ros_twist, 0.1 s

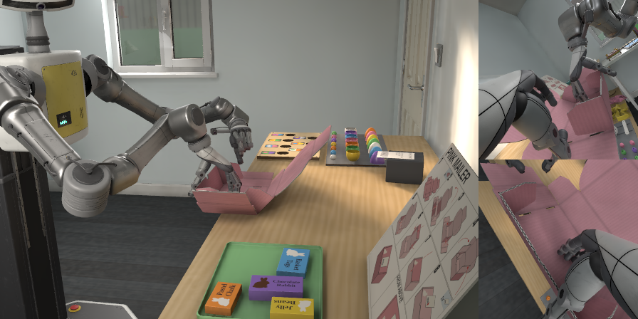R 581 -68 870, -19 -10 -98, 89 41 -22, 104, tips 9 -10 133, 25 112 135, 6 110 134, -11 113 131. L 630 116 920, 22 -60 -77, -23 73 -64, 29, tips 15 -20 122, 16 -82 124, 7 -47 80, -11 -43 71. Base. Camera 924 -1341 1347, -19 94 -28, 98 19 -3

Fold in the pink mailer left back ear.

right_twist: {linear: {x: 0.000, y: 0.000, z: 0.000}, angular: {x: 0.00, y: 0.00, z: 0.00}}
right_gripper: {position: 0.104}
right_thumb: {thumb_x: 0.000, thumb_y: 0.000, thumb_z: 0.000}
right_index: {index_x: 0.000, index_y: 0.000, index_z: 0.000}
right_middle: {middle_x: 0.000, middle_y: 0.000, middle_z: 0.000}
right_ring: {ring_x: 0.000, ring_y: 0.000, ring_z: 0.000}
left_twist: {linear: {x: 0.112, y: 0.089, z: -0.035}, angular: {x: 0.53, y: -0.76, z: -0.69}}
left_gripper: {position: 0.028}
left_thumb: {thumb_x: 0.000, thumb_y: 0.000, thumb_z: 0.000}
left_index: {index_x: 0.000, index_y: 0.000, index_z: 0.000}
left_middle: {middle_x: 0.000, middle_y: 0.000, middle_z: 0.000}
left_ring: {ring_x: 0.000, ring_y: 0.000, ring_z: 0.000}
cmd_vel: {linear: {x: 0.000, y: 0.000}, angular: {z: 0.00}}
